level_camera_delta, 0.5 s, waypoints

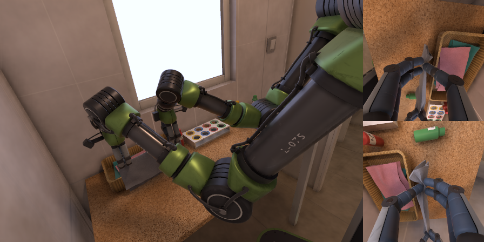R -89 360 554, 0 100 1, 53 1 -85, 0, tips 0 -8 142, 12 9 145, -12 9 145. L -244 360 457, -1 100 0, -53 -1 85, 0, tips 0 7 143, 12 -8 145, -12 -8 145. Base. Camera 517, -6 45 89, 99 13 0

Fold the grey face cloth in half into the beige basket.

R478514535500500500499t500511495i500489495m500489495 L477514534500500500500t500493497i500506497m500505498 B500500500
